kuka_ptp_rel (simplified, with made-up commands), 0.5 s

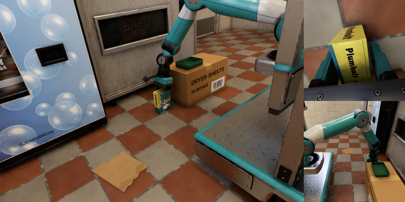R joints -19 65 89 -12 22 114, 699 119 97, 0 21 -98, 100 0 0, 54. Torso joints 26. Camera -39 659 564, 74 -47 -48, -59 -80 -11

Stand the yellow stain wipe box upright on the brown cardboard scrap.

PTP_REL {A1 0.12, A2 0.29, A3 -0.15, A4 -0.01, A5 -0.14, A6 -0.13}
GRIP(50.0)
